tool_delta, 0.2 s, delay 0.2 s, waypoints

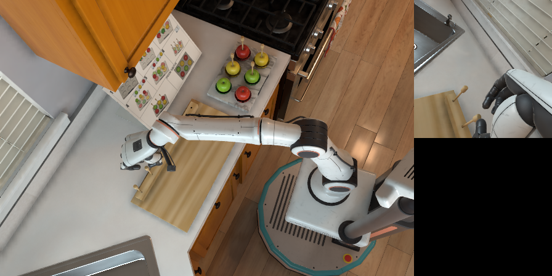R -333 1325 397, -1 100 0, -99 -1 -16, 12, tips 24 43 154, 25 91 157, 9 62 105, -14 57 94, -30 56 84. Base. Camera 1460, -8 93 35, 100 8 0

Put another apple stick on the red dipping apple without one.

R499500509500500500501t500500500i500500501m500500499r500501499l500500500 B500500500
